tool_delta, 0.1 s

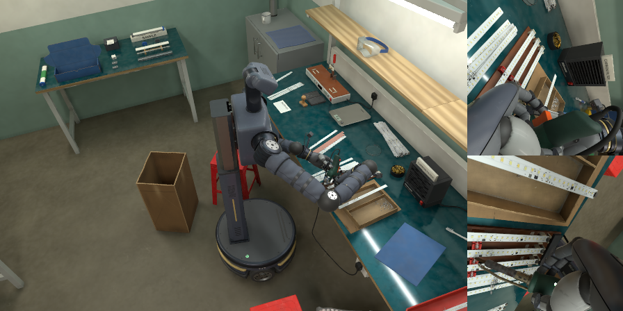R 403 1438 1271, -34 43 84, -45 71 -54, 25, tips 15 27 124, 23 66 125, 5 69 125, -10 43 56, -22 42 50. L 382 1381 1282, 54 -8 -84, -69 -61 -38, 33, tips 15 -14 124, 15 -79 125, 6 -45 63, -10 -43 56, -22 -42 51. Base. Camera 2293, -7 70 71, 100 10 0

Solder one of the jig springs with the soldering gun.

R496499498500500500485t501535485i497480493m500480492r500499501l501500501 L501503501500500500485t502475495i502522496m500500500r500500500l501501500 B500500500
